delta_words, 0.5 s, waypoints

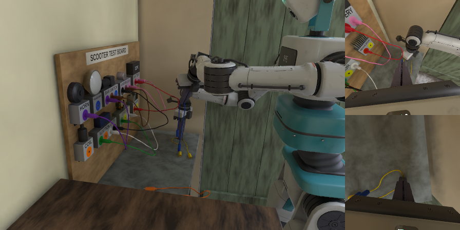R 60 567 1279, -8 100 4, 47 0 88, 2. L 59 321 1140, -22 77 60, 94 0 34, 2. Base. Camera 1320, 1 33 95, 100 -3 0

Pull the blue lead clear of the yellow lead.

R right 1 down 1 away 1 tipaway 0 close 2 L right 20 up 18 near 50 tipnear 2 ccw 3 tipleft 1 close 2
